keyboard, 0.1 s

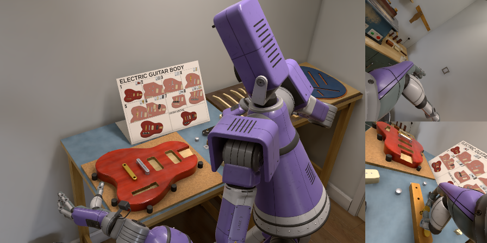R 269 1134 1535, 0 100 0, -100 0 4, 5, tips 18 32 106, 18 60 108, 7 44 63, -10 42 56. L -248 872 859, -32 0 95, 94 -12 31, 96, tips 15 12 123, 21 -106 124, 4 -106 125, -13 -107 122. Base. Camera 1181, 3 58 81, 100 -5 0

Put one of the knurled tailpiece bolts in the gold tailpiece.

R> a7 r13 s5 x5
